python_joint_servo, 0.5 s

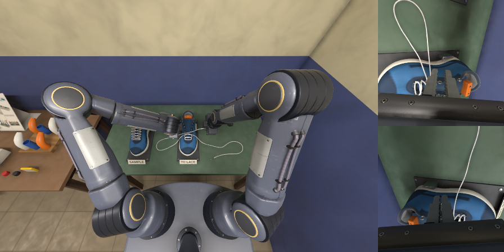R joints -29 37 -23 115 1 10 -85, 486 -103 172, 36 17 -92, -93 -3 -37, 3. L joints 10 45 40 121 -101 52 10, 472 78 185, 51 0 -86, 86 0 51, 13. Torso joints 579. Base. Head 0 54. Camera 46 0 804, 59 0 -81, 0 -100 0
right.servo_j([-0.512, 0.653, -0.401, 2.011, 0.018, 0.180, -1.490])
right.gripper.move(0.003)
left.servo_j([0.169, 0.779, 0.701, 2.109, -1.763, 0.912, 0.168])
left.gripper.move(0.013)
torso.move(0.579)
base.move(0.000, 0.000, 0.000)
head.move(0.000, 0.942)

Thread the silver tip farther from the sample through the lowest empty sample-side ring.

right.servo_j([-0.707, 0.441, -0.715, 1.878, -0.139, 0.730, -1.443])
right.gripper.move(0.000)
left.servo_j([0.049, 0.964, 0.665, 1.974, -1.824, 0.983, 0.233])
torso.move(0.578)
